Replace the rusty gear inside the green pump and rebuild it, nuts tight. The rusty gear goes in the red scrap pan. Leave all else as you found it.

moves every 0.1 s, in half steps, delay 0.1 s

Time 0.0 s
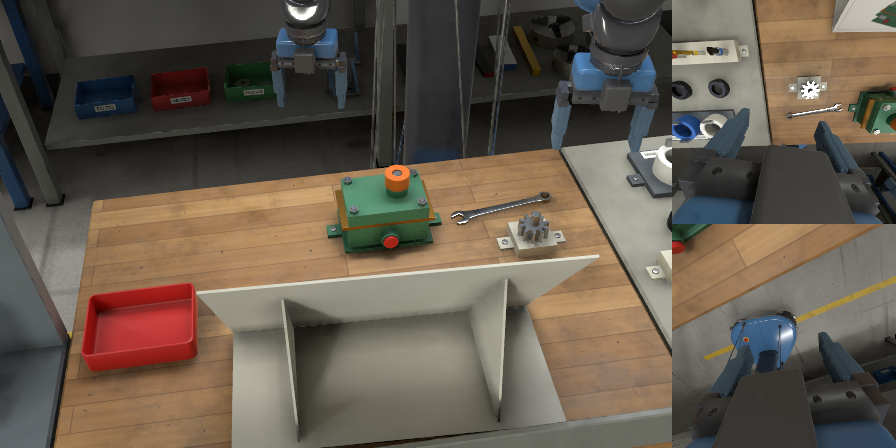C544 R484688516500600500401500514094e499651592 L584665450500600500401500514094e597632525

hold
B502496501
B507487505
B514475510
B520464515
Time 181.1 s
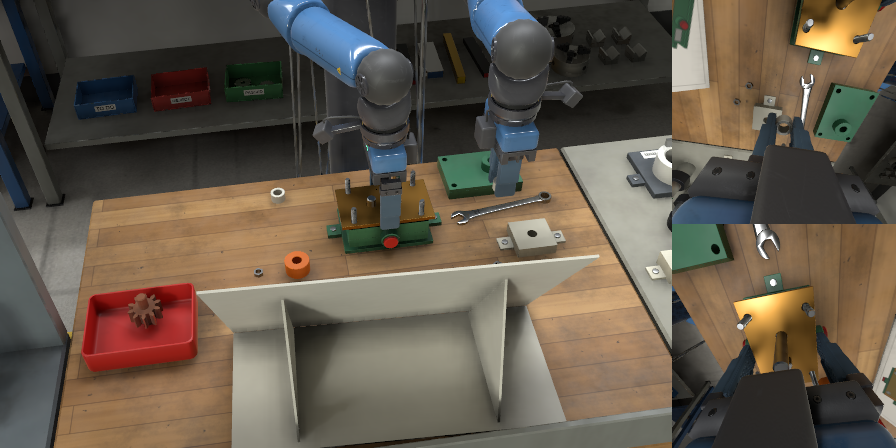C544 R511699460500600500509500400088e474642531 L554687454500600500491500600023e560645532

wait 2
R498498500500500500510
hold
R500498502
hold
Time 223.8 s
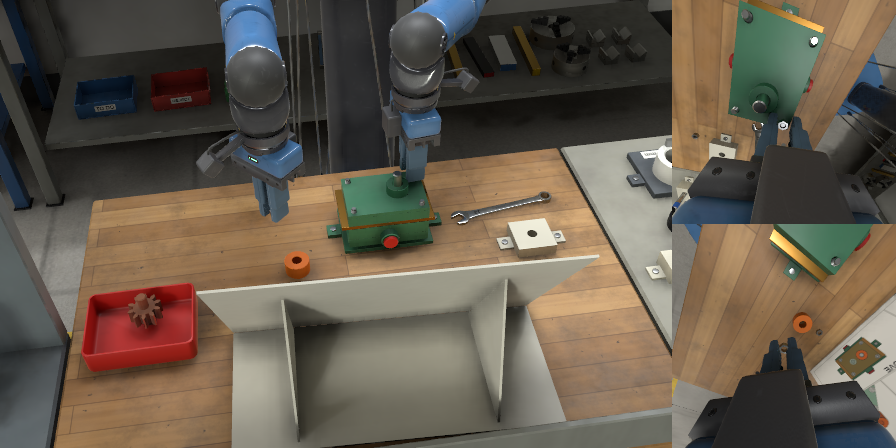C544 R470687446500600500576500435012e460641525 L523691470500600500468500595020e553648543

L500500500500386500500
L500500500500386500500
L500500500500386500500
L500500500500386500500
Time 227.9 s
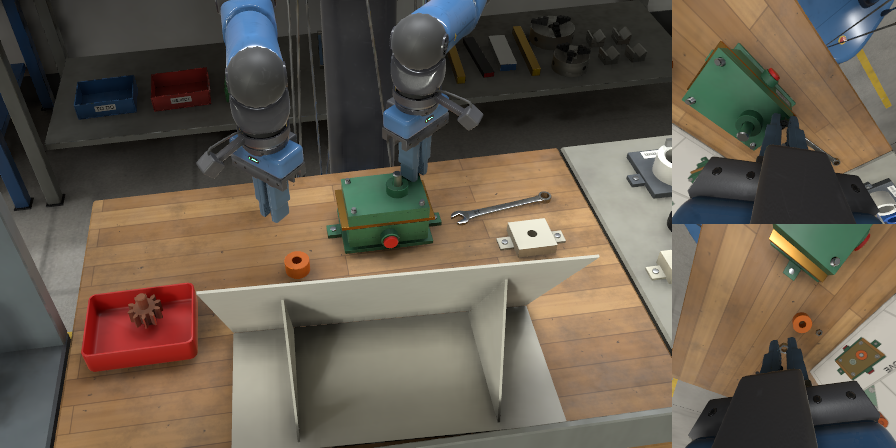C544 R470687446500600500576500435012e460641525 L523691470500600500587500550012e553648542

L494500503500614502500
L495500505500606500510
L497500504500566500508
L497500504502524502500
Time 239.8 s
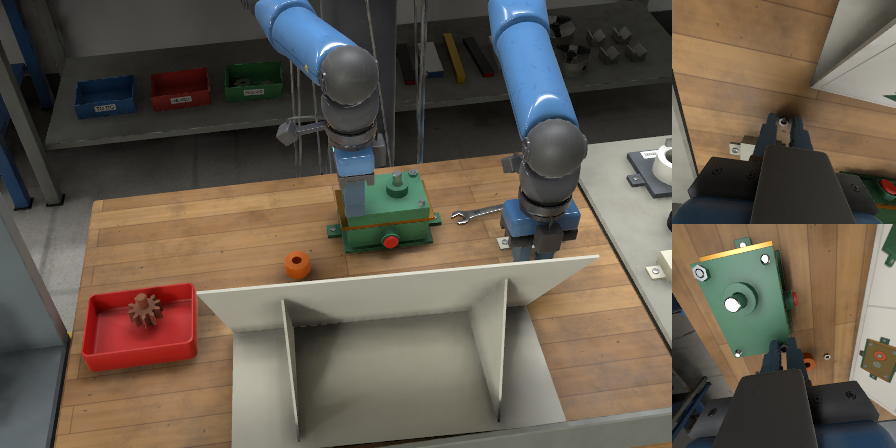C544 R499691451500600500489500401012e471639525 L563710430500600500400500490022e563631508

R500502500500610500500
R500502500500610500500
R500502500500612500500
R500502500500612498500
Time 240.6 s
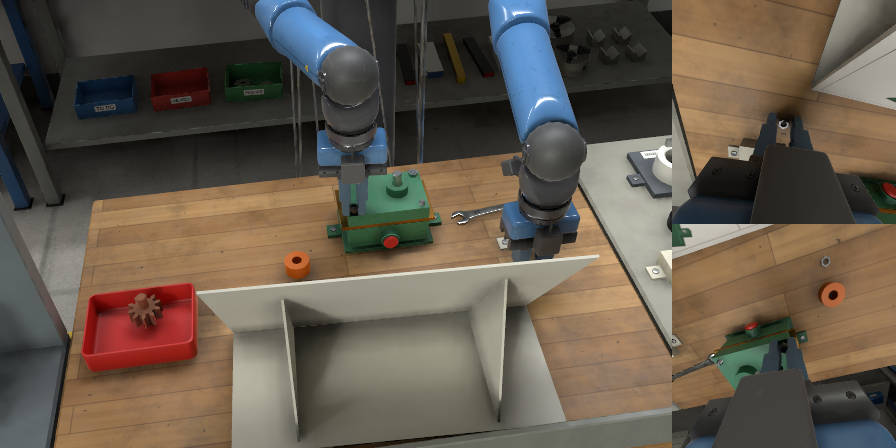C544 R499691451500600500403500522012e471639525 L563710430500600500400500490022e563631508

R500502498500610500500
R498502500500610500500
R498502500500610500500
R498502500500610500500
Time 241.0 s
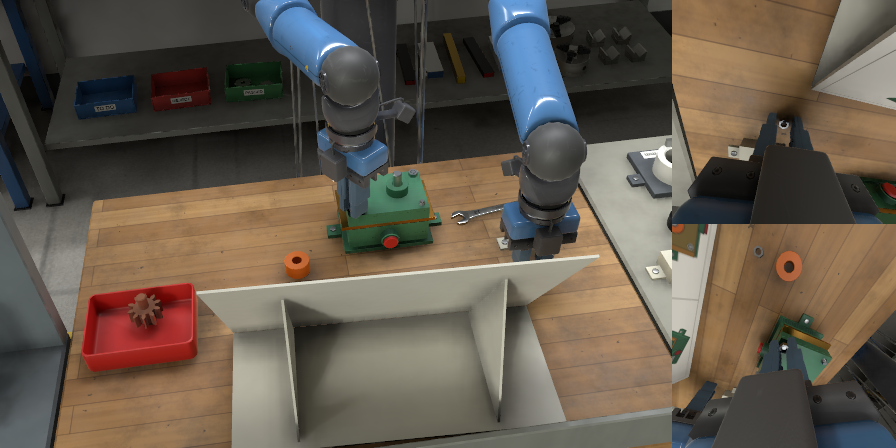C544 R499691451500600500452500587012e471639525 L563710430500600500400500490022e563631508

R498502500500610500500
R498502500500610500500
R498502500500610500500
R498502500500610502500
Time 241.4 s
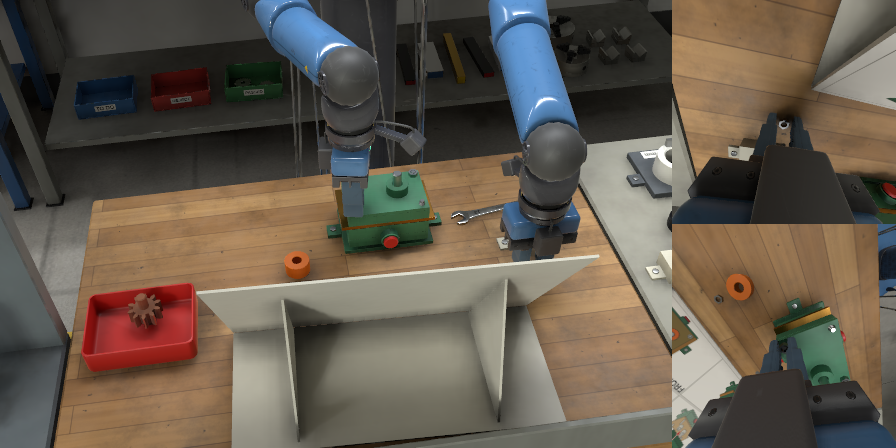C544 R499691451501600500533500594012e471639525 L563710430500600500400500490022e563631508

R498502500500608502500
R498502500500602500510 L498500500500500500478
R498502500500564500508
hold
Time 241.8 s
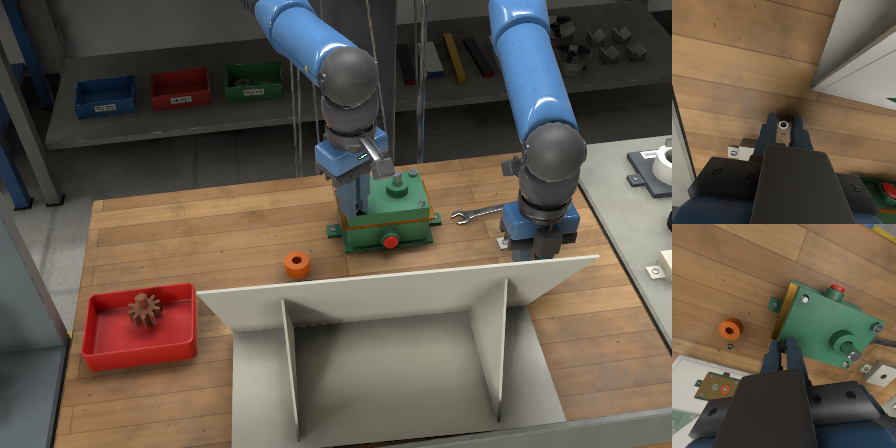C544 R499691450500600500585500552012e471639525 L563710430500600500400500490022e563631508

hold
hold
hold
R500498500500492500500
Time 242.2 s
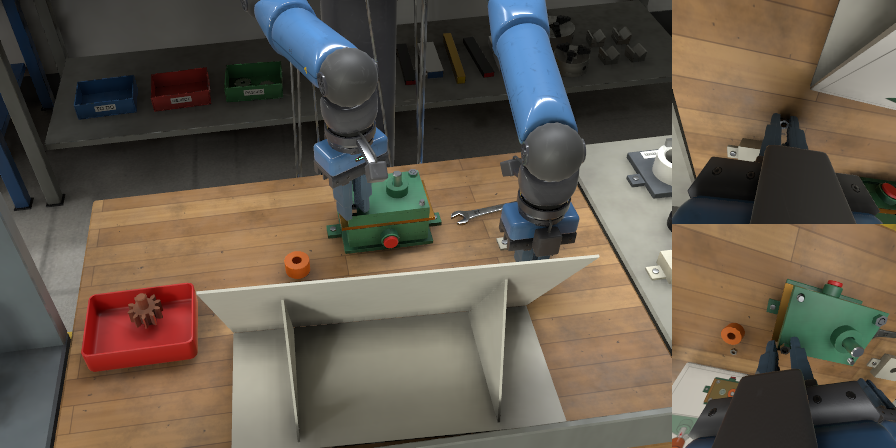C544 R499691450500600500586500551020e471639525 L562710430500600500400500490012e563631508

R502498500500452500500
R502498500500408500500
R500498502500390500500
R500498500500386500500
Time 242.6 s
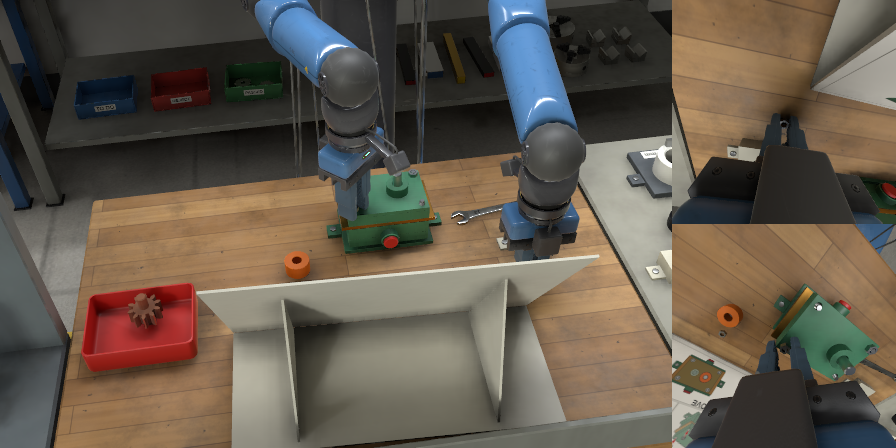C544 R499691450500600500544500590020e471639525 L563710430500600500400500490012e563631508

R500500500500386500500
R500500500500386500500
R500498502500386500500
R500498500500386500500
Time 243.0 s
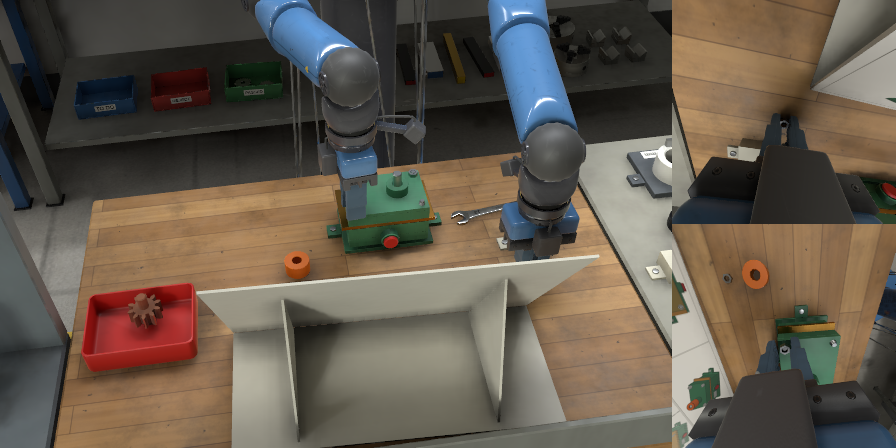C544 R499691450500600500470500595020e471639525 L563710430500600500400500490012e563631508

R500500500500386500500
R500500500500386500500
R500498502500386500500
R500498502500386500500
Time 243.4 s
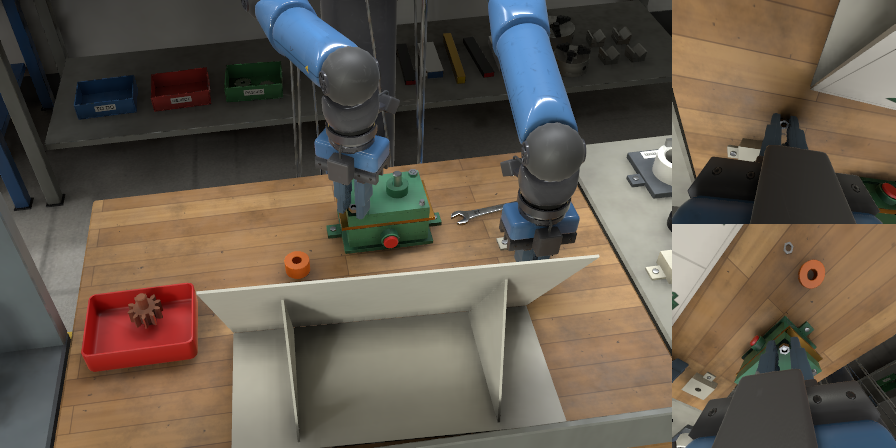C544 R499691450500600500404500528020e471639525 L563710430500600500400500490012e563631508

R500500500500386500500
R498500500500386500500
R498498500500386500500
R500498500500386500500
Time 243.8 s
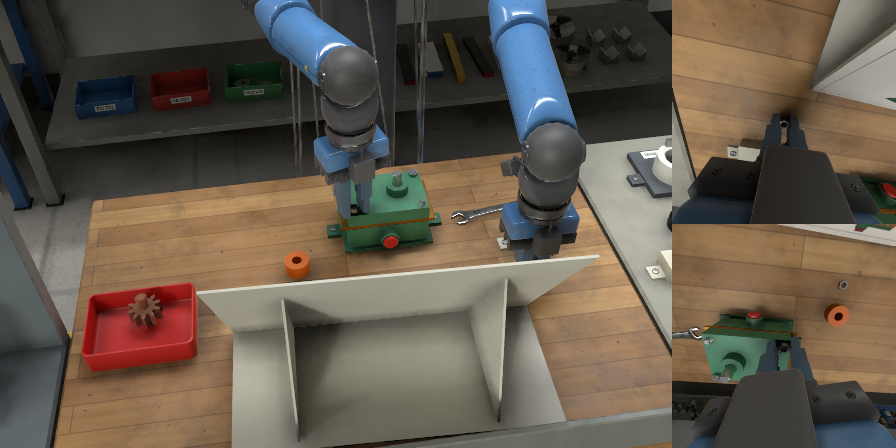C544 R499691450500600500417500444020e471640525 L563710430500600500400500490012e563631508

R500500500500386500500
R500500502500386502500
R500498502500386502500
R500498500500386500500
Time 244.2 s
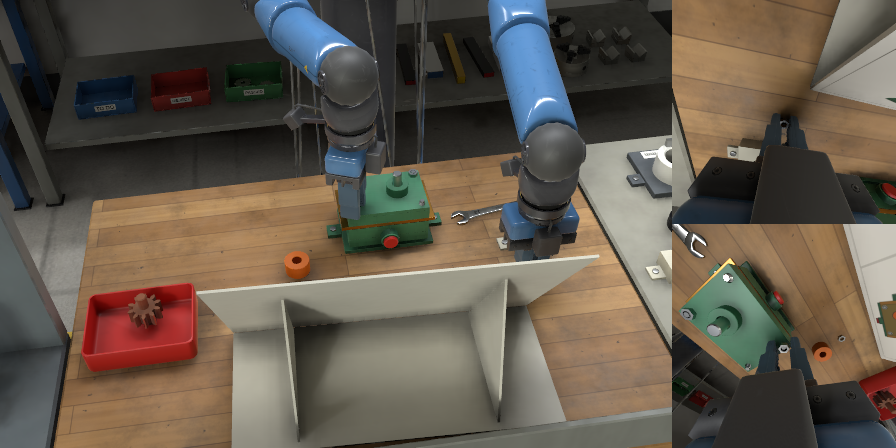C544 R499691451500600500489500401020e471639525 L563710430500600500400500490012e563631508

R500500500500386500500
R500500500500386500500
R500498500500386500500
R500498500500394500480
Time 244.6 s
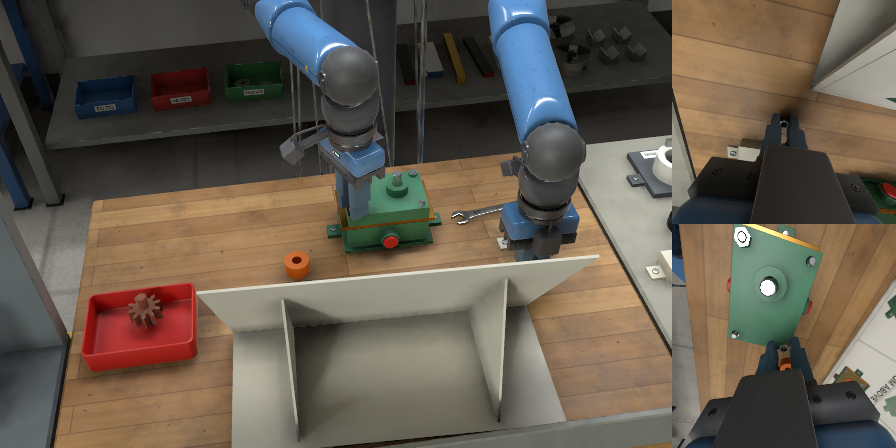C544 R499691450500600500569500428020e471639525 L563710430500600500400500490012e563631508

R500498500500434500500
R500500502500476500500
hold
hold
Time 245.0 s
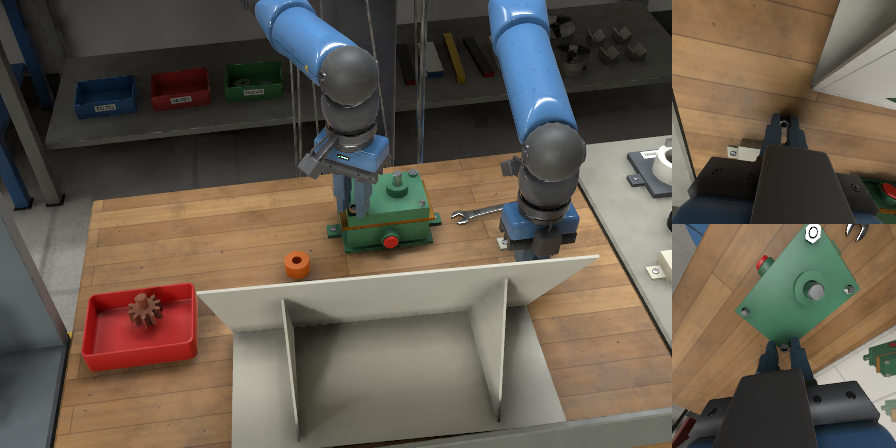C544 R499691451500600500588500452017e471639525 L563710430500600500400500490012e563631508

hold
hold
hold
R500498500500550500500 L500486502
R500498500500598500500 L500474502500496500500
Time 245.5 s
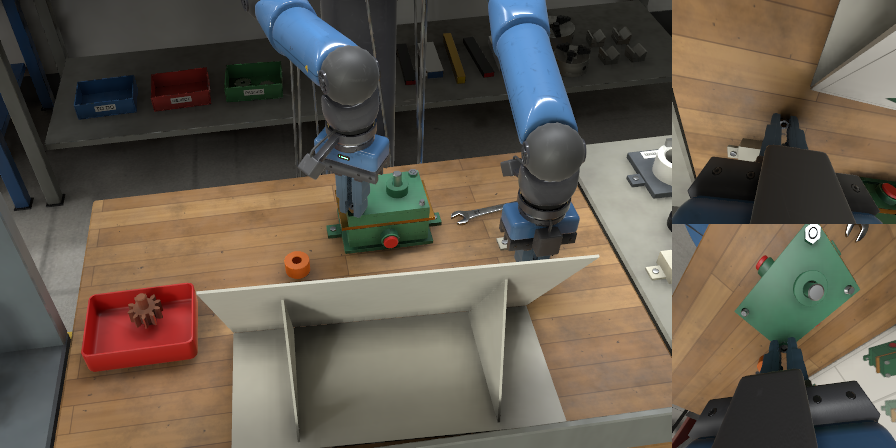C544 R499691450500600500585500447012e471639525 L563710430500600500400500490012e563631508

R500500500500612500500 L499466506500482500500
R500500500500614500500 L496464515502462500500
R500500500500614500500 L491468523502436500500
R500500500500614500500 L489474529500414500500
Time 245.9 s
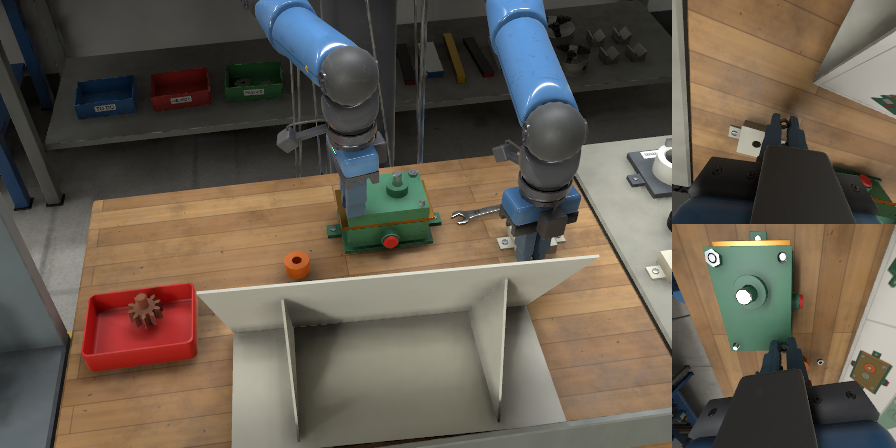C544 R499691451500600500505500400012e471639525 L562701433500600500408500462012e562634513

R500500500500614500500 L488476532500404500500
R500500500500614500500 L488476532500402500500
R500500500500614500500 L488478532500402500500
R500500500500614500500 L488478534500402502500
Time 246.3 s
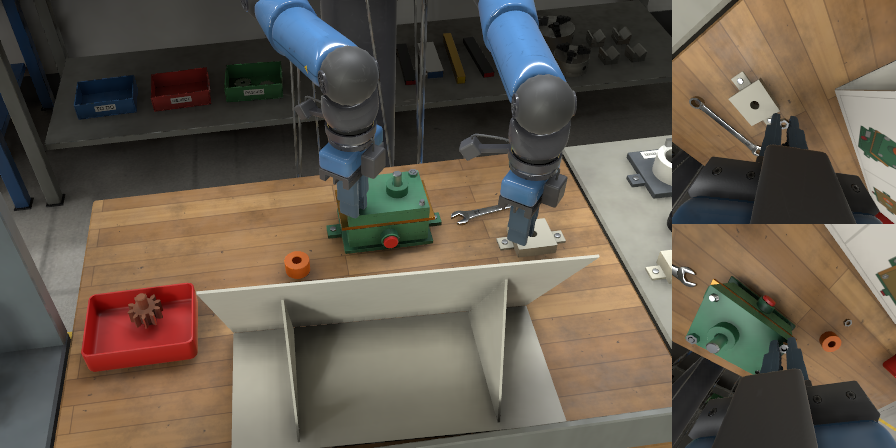C544 R499691451500600500434500425012e471639525 L559697439501600500449500414012e562638519

R500500500500614500500 L488478532500402502500
R500500500500614500500 L488478532500402500500
R500500500500614500500 L488478534502402500500
R500500500500614500500 L488476532502402500500
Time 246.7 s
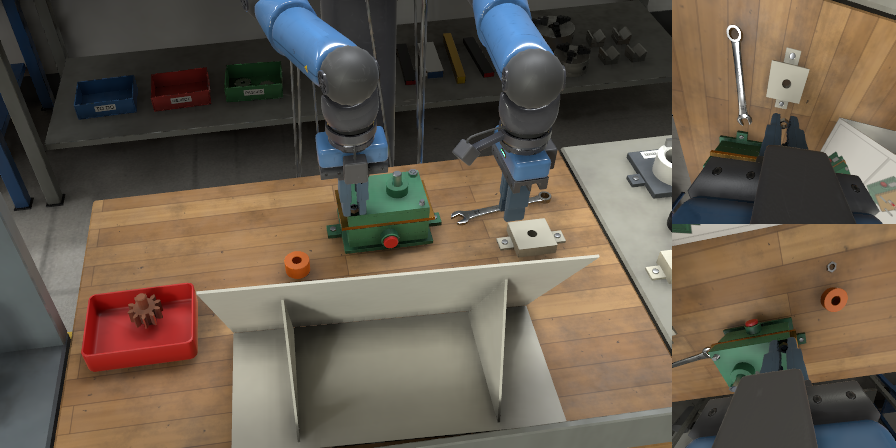C544 R499691451500600500401500513012e471639525 L557691448500600500531500405012e561643527

R500500500500614500500 L489478529500406500500
R500500500500614500500 L489480527500416500500
R498500500500614500500 L492486521500438500500
R498500500500614500500 L495490513500460500500
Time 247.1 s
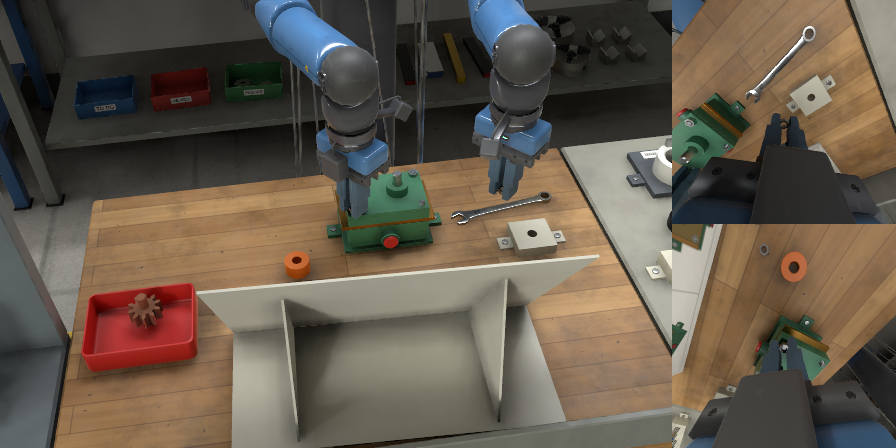C544 R499691451500600500437500578012e471639525 L555687453500600500578500437012e560644531

R498500500500616500500 L497496506500480500500
R498500500500614500500
R498500500500614500500
R498500500500614500500
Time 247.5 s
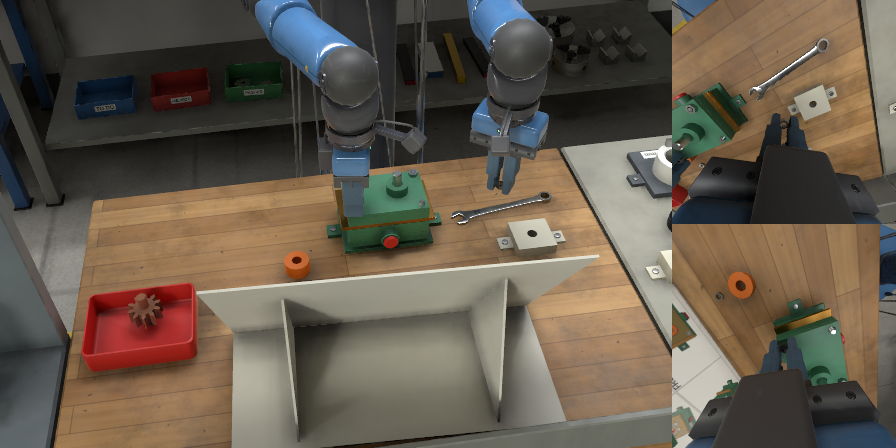C544 R499691451500600500530500595012e471639525 L554686454500600500585500447012e560645532

R498500500500614502500
R498500500500606502510
R498500500500566500508
R498500500500524500500
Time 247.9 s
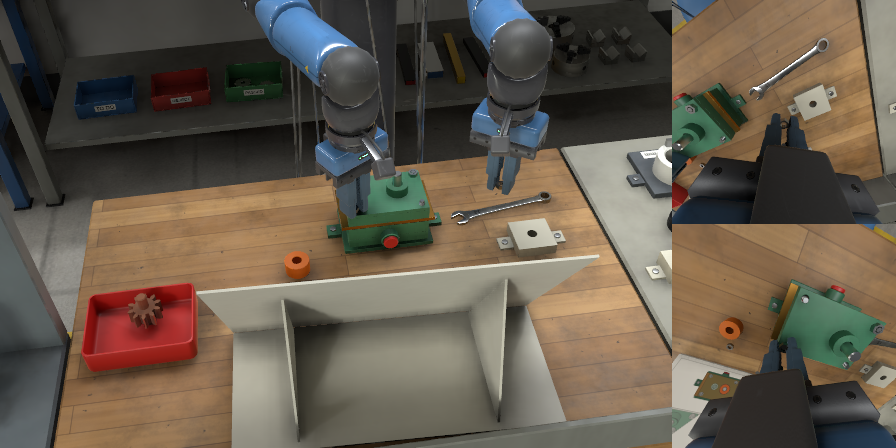C544 R499691450500600500584500555012e471639525 L554686454500600500585500447012e560645532

hold
hold
hold
R502498500500490500500
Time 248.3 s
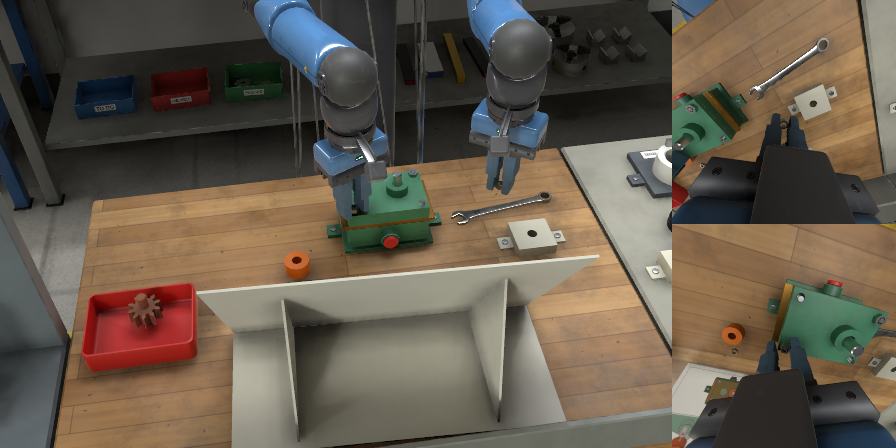C544 R499691450500600500586500550020e471639525 L554686454500600500585500447012e560645532

R502498500500450500500
R500498502500408500500
R500500502500390500500
R500500500500386500500
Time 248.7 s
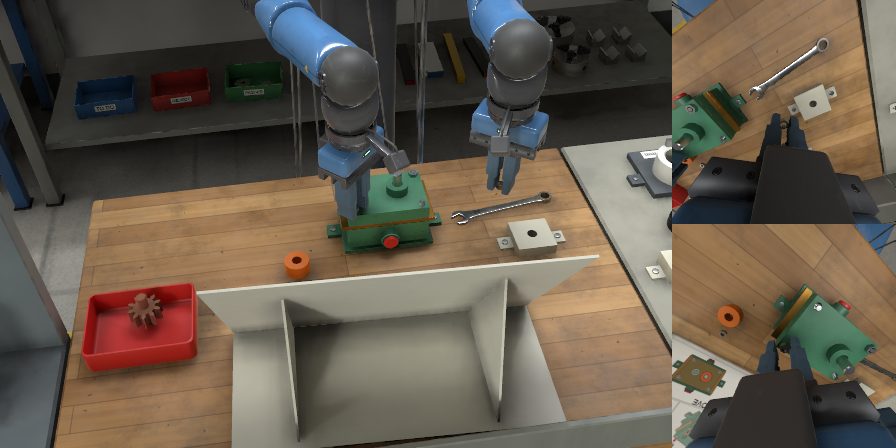C544 R499691451500600500553500585020e471639525 L554686454500600500585500447012e560645532

R500500500500386500500
R500498500500386500500
R500500500500386500500
R500500500500386500500
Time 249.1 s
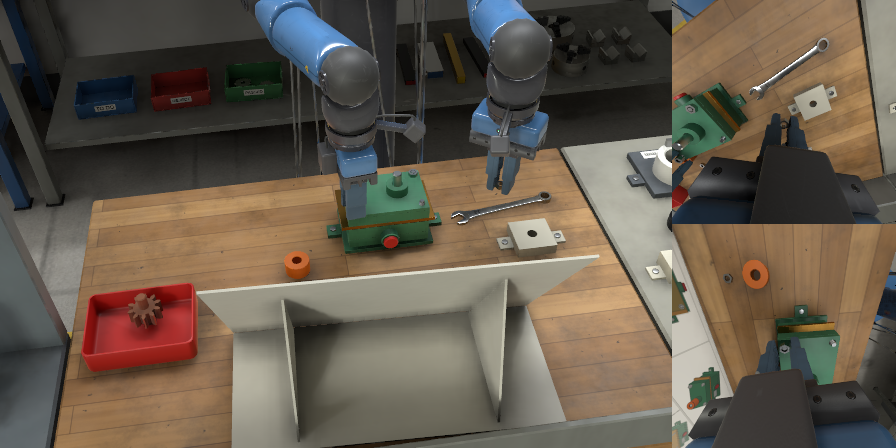C544 R499691450500600500460500591020e471639525 L554686454500600500585500447012e560645532

R500500502500386500500
R500498500500386500500
R500500500500386500500
R500500500500386500500
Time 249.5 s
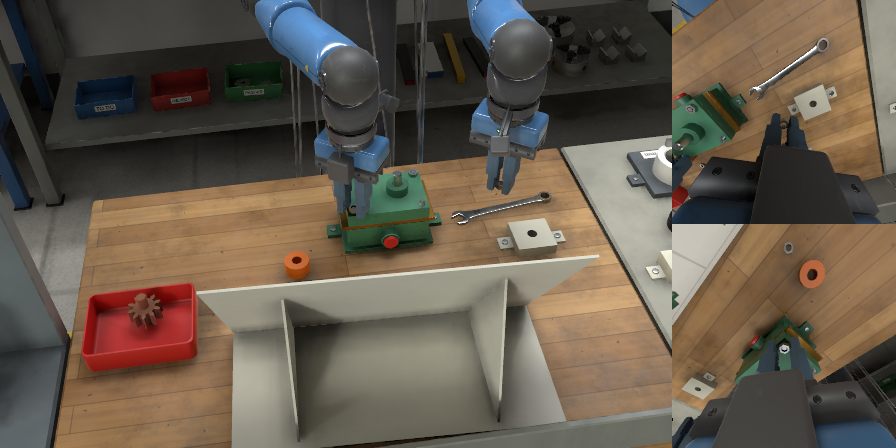C544 R499691450500600500407500538020e471639525 L554686454500600500585500447012e560645532

R500500502500386500500
R500498500500386500500
R500500500500386500500
R500500500500386500500
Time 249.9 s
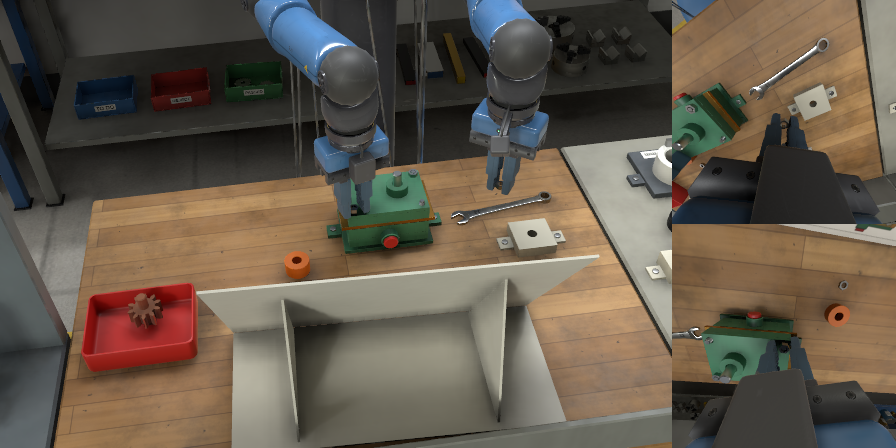C544 R499691450501600500417500444020e471639525 L554686454500600500585500447012e560645532

R498500502500386502500
R500498500500386502500
R500498500500386500500
R500498500500386500500
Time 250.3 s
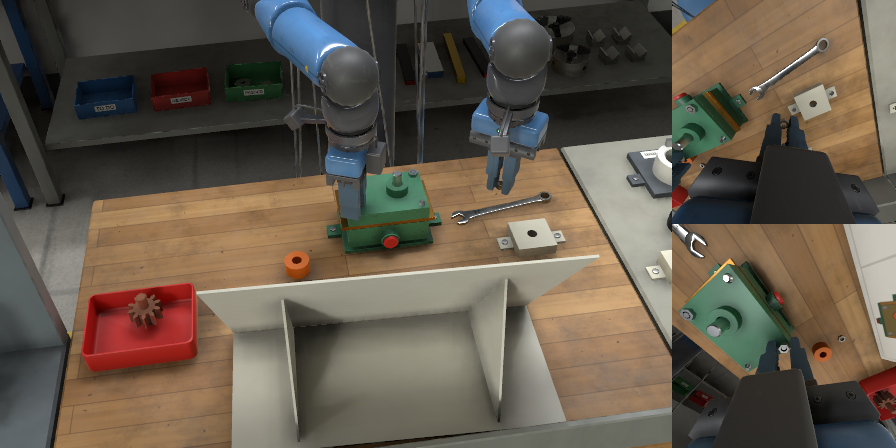C544 R499691450500600500490500401020e471639525 L554686454500600500585500447012e560645532

R500500502500386500500
R500500502500386500500
R500500500500386500500
R500500500500394500480
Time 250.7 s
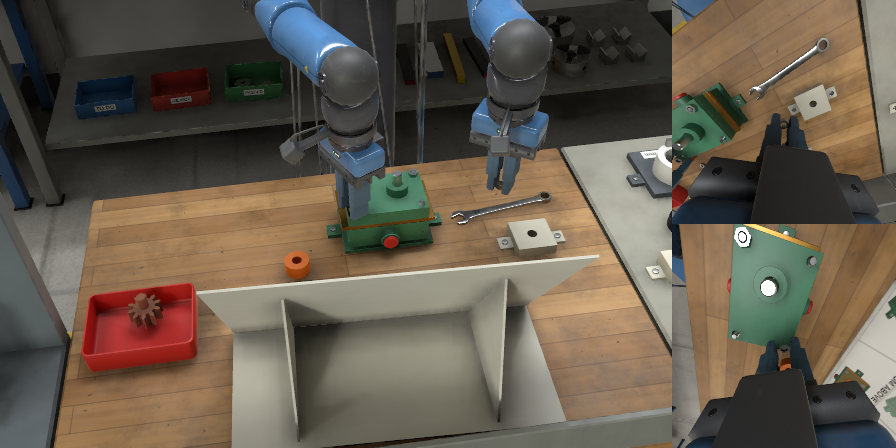C544 R499691451500600500561500421020e471639525 L554686454500600500585500447012e560645532

R500500500500434500500
hold
R500498500
R500498500500500500500
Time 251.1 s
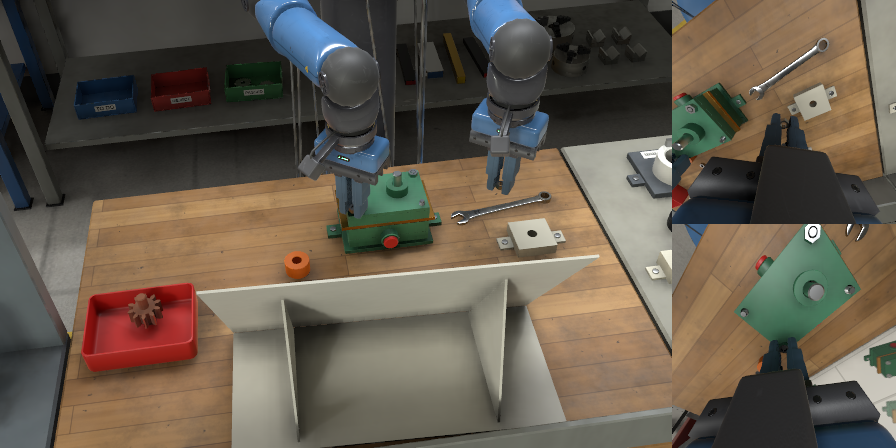C544 R499691450500600500587500451012e471639525 L554686454500600500585500447012e560645532

hold
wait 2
R500498500500548500500
R500498500500598500500
R500498500500612500500
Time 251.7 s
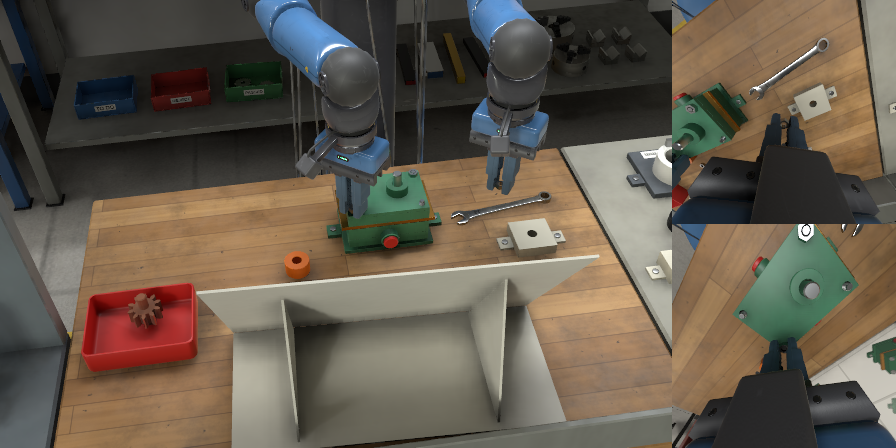C544 R499691450500600500579500439012e471639525 L554686454500600500585500447012e560645532

R500498500500614500500
R500498500500614500500
R500498500500614500500
R500498500500614500500
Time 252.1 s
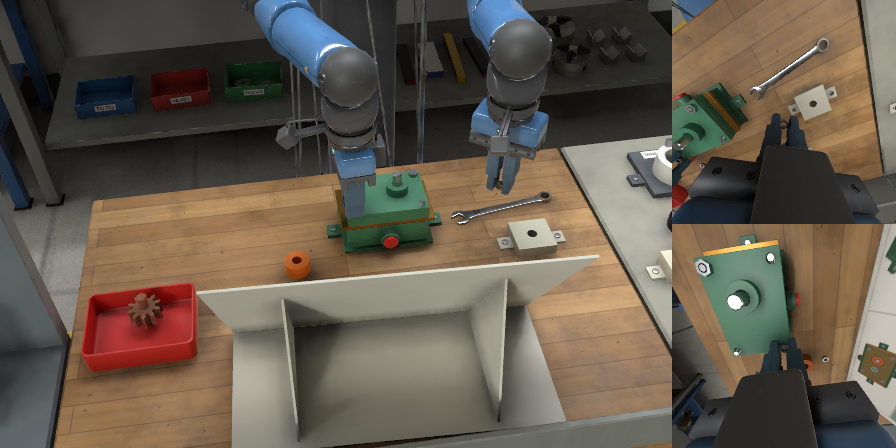C544 R499691451500600500494500400012e471639525 L554686454500600500585500447012e560645532

R500498500500614500500
R500498500500614500500
R500498500500614500500
R500498500500614500500
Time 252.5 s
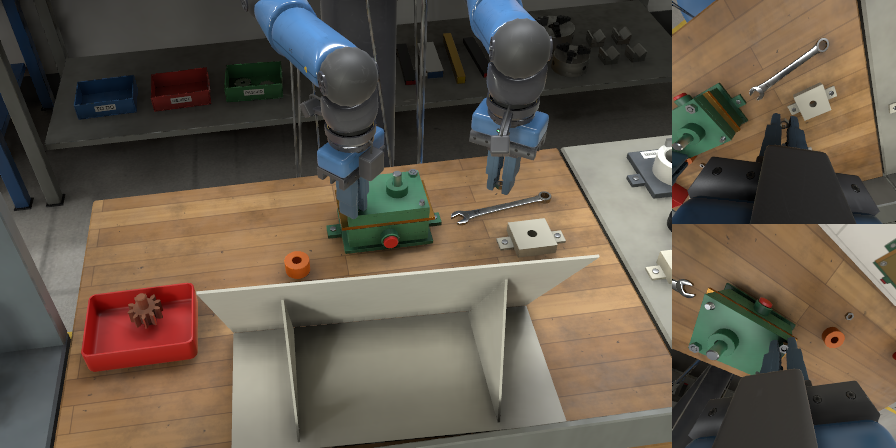C544 R499691451500600500419500441012e471639525 L554686454500600500585500447012e560645532

R500498498500614502500
R500498498500614500500
R500498498498614500500
R500498498500614500500
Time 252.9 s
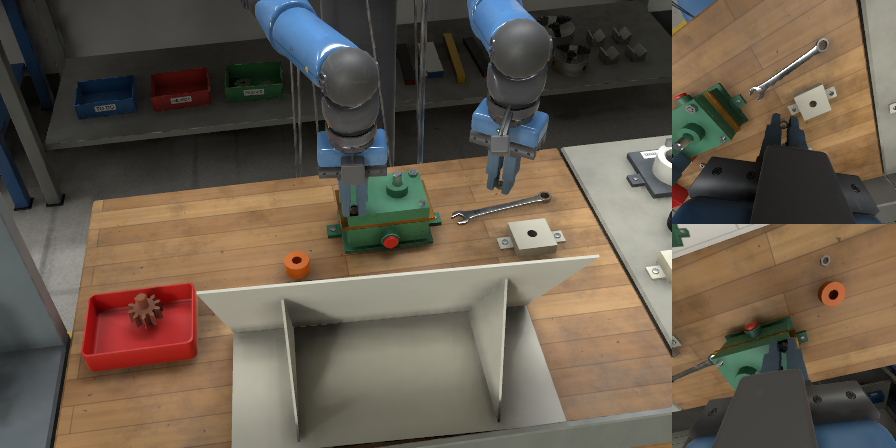C544 R499691451500600500401500513012e471639525 L554686454500600500585500447012e560645532

R500498498500614500500
R498498498498614500500
R498498498498614500500
R498498500500614500500
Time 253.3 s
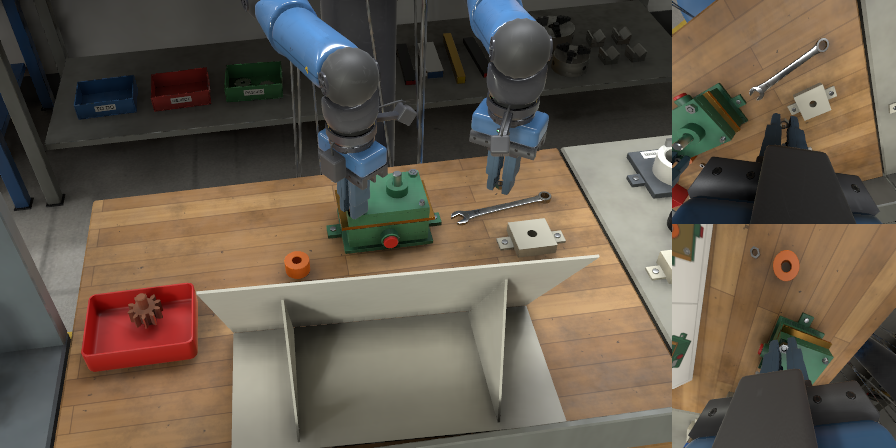C544 R499691451500600500446500584012e471639525 L554686454500600500585500447012e560645532

R498498500500614500500
R498498500500614500500
R498498500500614502500
R498498500500614502500
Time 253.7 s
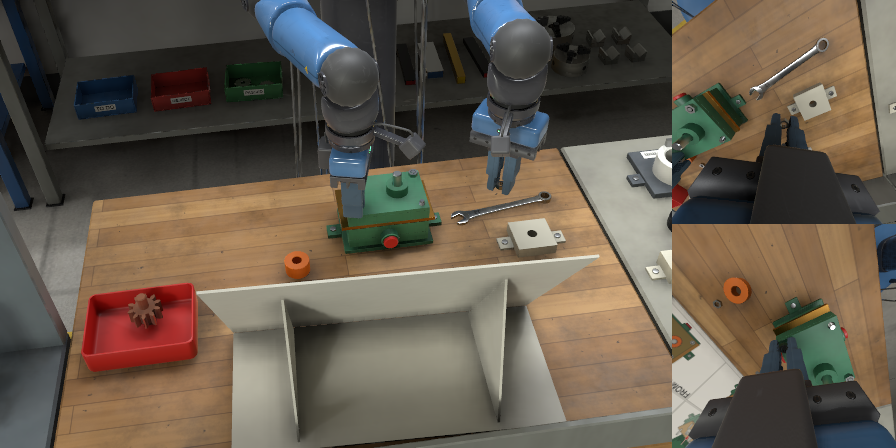C544 R499691451500600500530500595012e471639525 L554686454500600500585500447012e560645532

R498498500500606500510
R498498500500566500508
hold
R498498500500504502500
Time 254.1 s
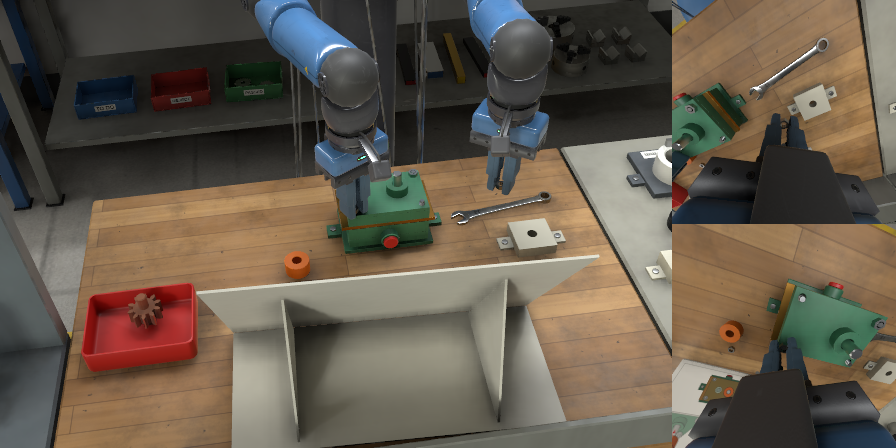C544 R499691450500600500585500552012e471639525 L554686454500600500585500447012e560645532

hold
hold
R502500502500490500500
R502500502500450500500
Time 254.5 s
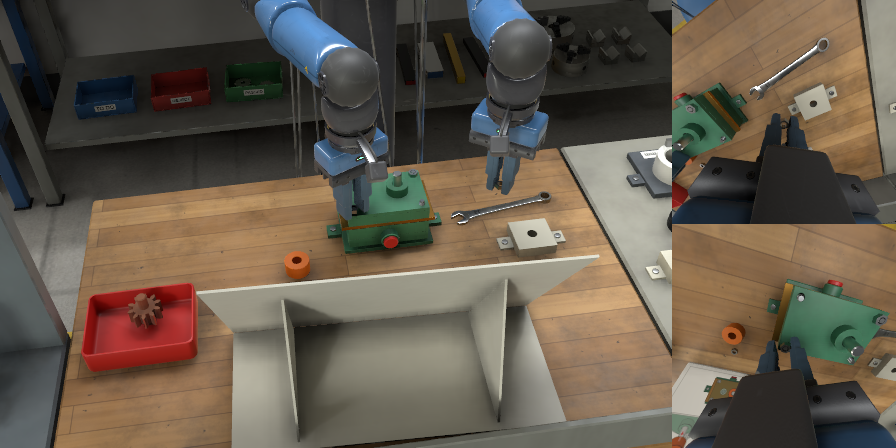C544 R499691450500600500586500552020e471639525 L554686454500600500585500447012e560645532

R500500500500408500500
R498500500500390500500
R498500500500388498500
R500500500500386498500
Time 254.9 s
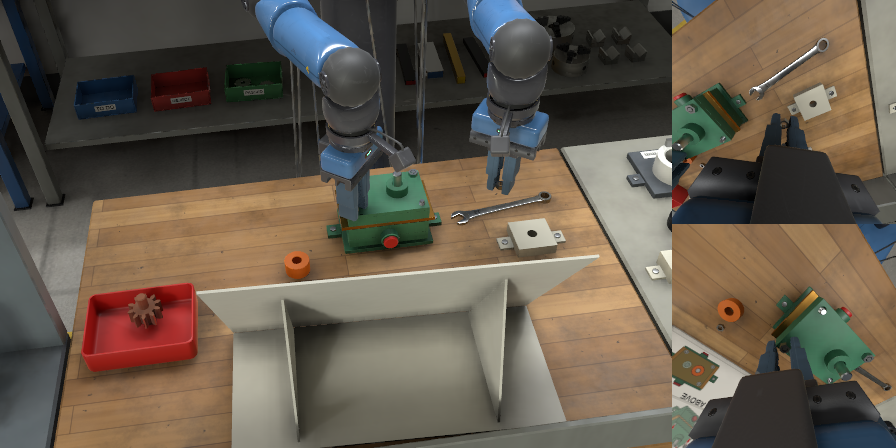C544 R499691450500600500534500594020e471639525 L554686454500600500585500447012e560645532

R500498500500386500500
R500498502500386500500
R500500502500386500500
R500500500500386500500
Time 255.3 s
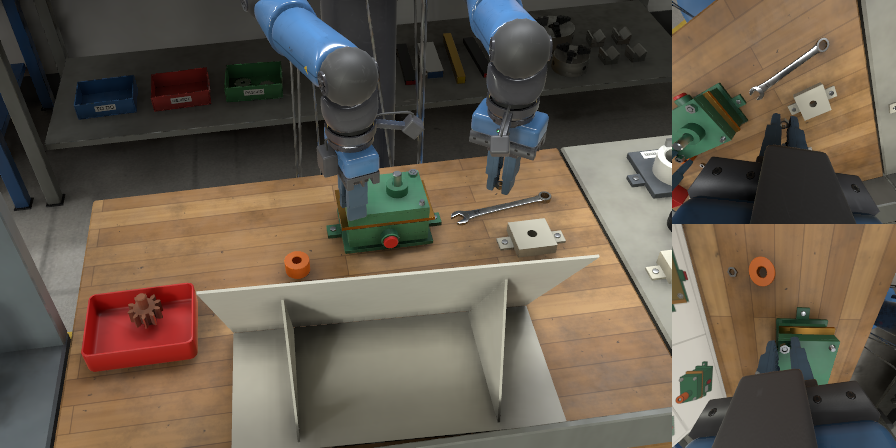C544 R499691451500600500450500587020e471640525 L554686454500600500585500447012e560645532

R500500500500386500500
R500500500500386500500
R500500500500386500500
R500498500500386500500
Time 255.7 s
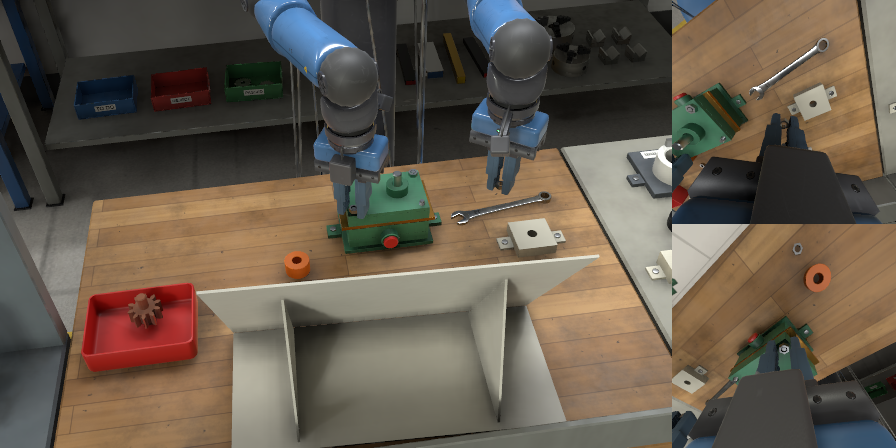C544 R499691450500600500404500528020e471639525 L554686454500600500585500447012e560645532

R500498500500386500500
R500500500500386500500
R500500502500386500500
R500498502500386500500
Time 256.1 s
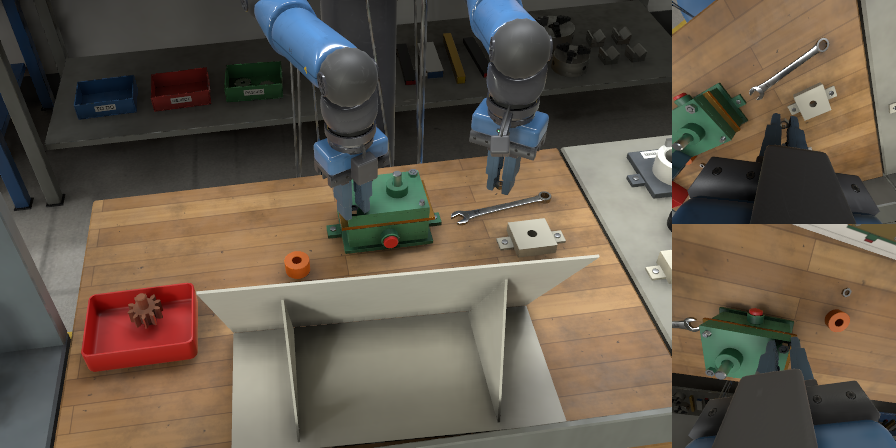C544 R499691450500600500424501436020e471639525 L554686454500600500585500447012e560645532

R500498500498386500500
R500500500498386500500
R500500502500386500500
R500500500500386500500
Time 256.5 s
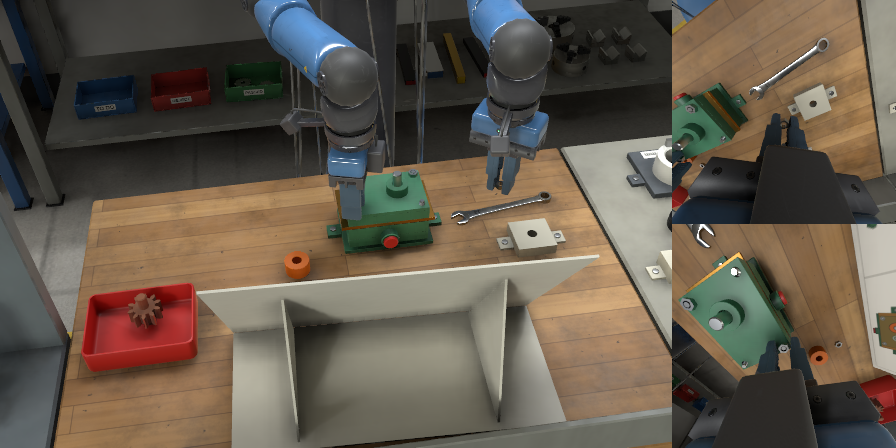C544 R499691450500600500489500401020e471639525 L554686454500600500585500447012e560645532

R500500500500386500500
R500500500500386500500
R500498500500394500480
R500498500500434500500
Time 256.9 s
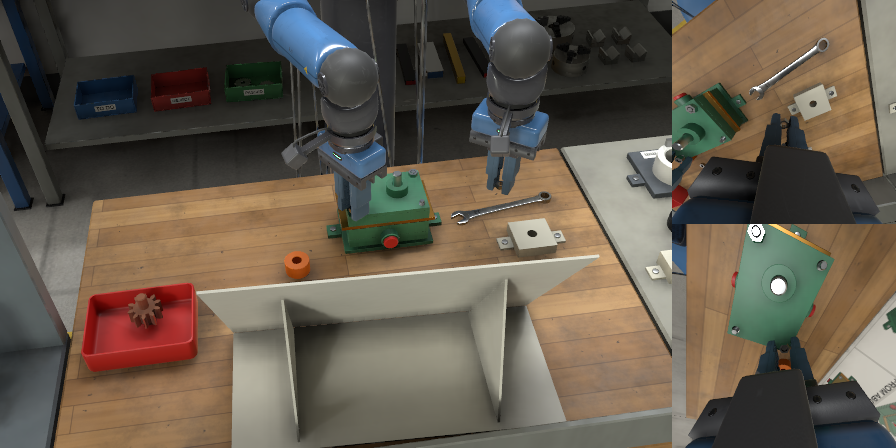C544 R499691450500600500576500435020e471639525 L554686454500600500585500447012e560645532

hold
hold
hold
hold
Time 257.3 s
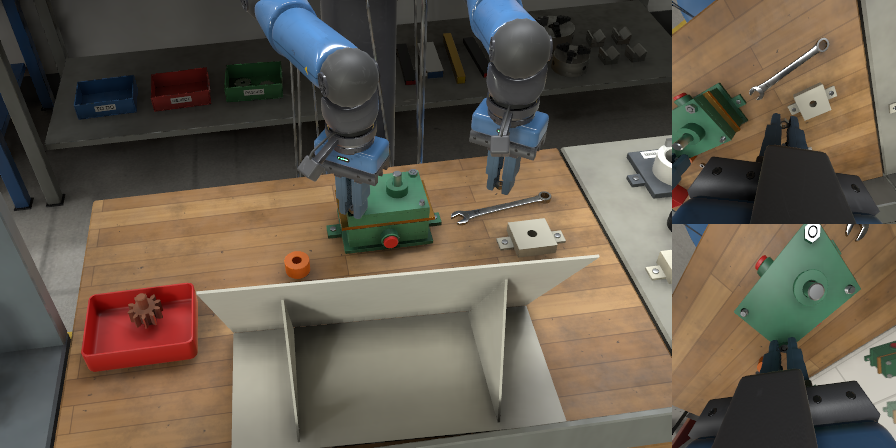C544 R499691450500600501587500451013e471639525 L554686454500600500585500447012e560645532

hold
hold
R500500500500548500500
R500500500500596500500
R500500500500612500500
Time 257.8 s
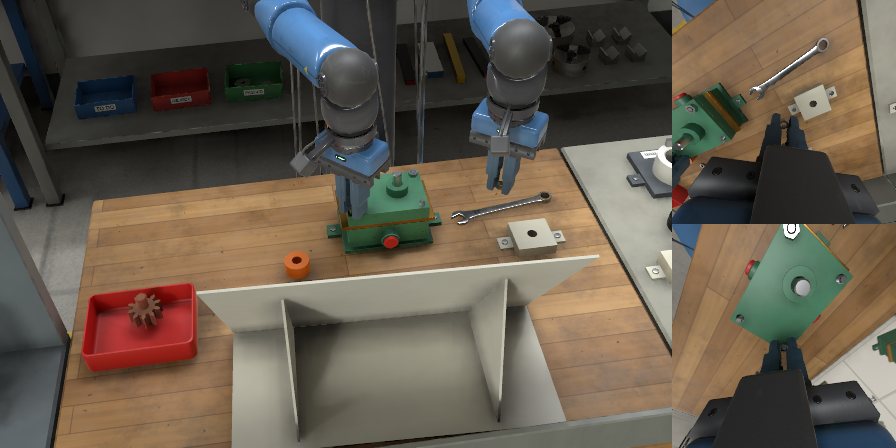C544 R499691450500600500564500423012e471639525 L554686454500600500585500447012e560645532

R500500500500614502500
R500500500500614502500
R500500500500614500500
R500500500500614500500
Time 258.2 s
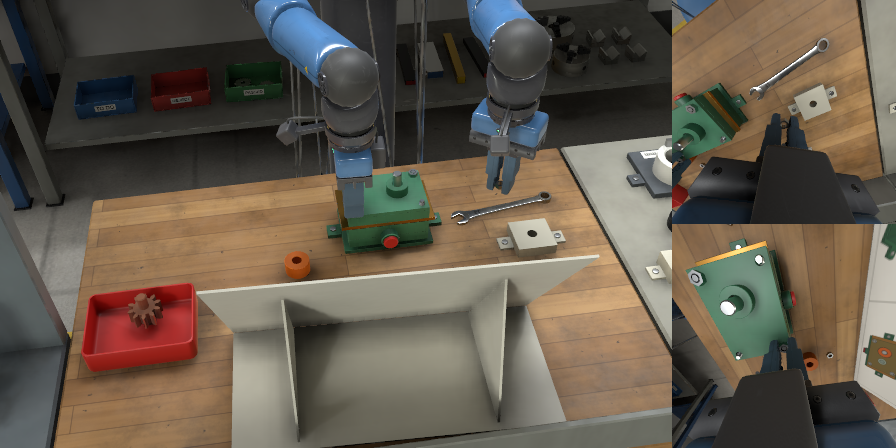C544 R499691451500600500482500402012e471639525 L554686454500600500585500447012e560645532

R500500500500614500500
R500500500500614500500
R500500500500614500500
R500500498500614500500
